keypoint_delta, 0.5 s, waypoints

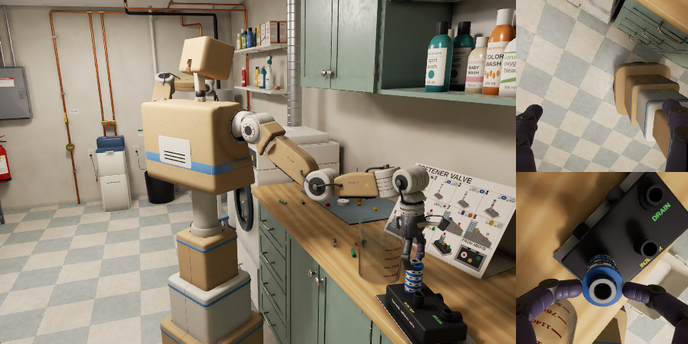R 402 515 923, 9 99 -8, -64 0 -77, 38, tips 0 -27 131, 0 27 130. L -250 366 1967, 0 100 0, 74 0 -68, 126, tips 0 75 146, 0 -74 147. Base. Camera 642, -1 26 97, 100 2 0

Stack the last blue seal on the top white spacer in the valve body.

R500503500490500489510500512t500502498i500497499 L500500500500500500500500500 B500500500
